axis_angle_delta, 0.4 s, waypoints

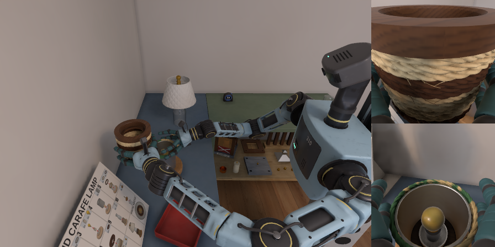R 663 -109 905, 91 33 -27, 34 -94 0, 112, tips 18 -68 130, 19 68 130, -19 70 129, -19 -70 129. L 710 74 1045, 62 -76 -18, -77 -63 0, 112, tips 18 67 130, 19 -69 129, -19 -66 130, -19 66 130. Base. Camera 447 636 1559, 12 -81 -57, -99 -14 -1

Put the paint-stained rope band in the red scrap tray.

right position: -3.0 4.2 4.9; rotation: -0.35 0.84 0.41 3.8; thumb: 0.0 0.0 0.0; index: 0.0 0.0 0.0; middle: 0.0 -1.5 0.6; ring: 0.0 1.4 0.5
left position: 0.0 0.0 0.1; gripper: 10.5; thumb: 0.0 -2.3 0.6; index: 0.0 3.7 0.7; middle: 0.0 3.4 0.6; ring: 0.0 -3.4 0.6
base: 0.0 0.0 0.0
